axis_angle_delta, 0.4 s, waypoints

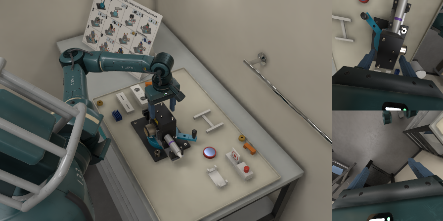R 371 -189 1168, 0 0 -100, 0 100 0, 110. L 215 510 1011, -1 0 -100, -76 -64 1, 68. Base. Camera 410 -349 1935, -14 68 -72, 98 21 0

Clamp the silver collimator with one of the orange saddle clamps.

right position: 0.0 0.0 0.0
left position: 4.3 0.2 4.4; rotation: 0.00 -0.01 -1.00 7.9
base: 0.0 0.0 0.0
